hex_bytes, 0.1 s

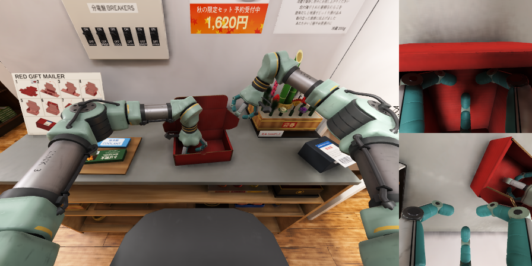R 171 367 523, -35 93 7, -93 -35 4, 45, tips 0 -31 133, 25 15 133, -27 16 133. L -39 499 422, -1 100 6, -58 -5 81, 38, tips 0 28 131, 23 -12 128, -22 -13 129. Base. Head 0 42. Camera 498, 0 67 74, 100 0 0

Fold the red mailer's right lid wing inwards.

84883582980B853817AD2800800800800800800800800800800800800800800800AF7800800800800800800800800800800800800800800
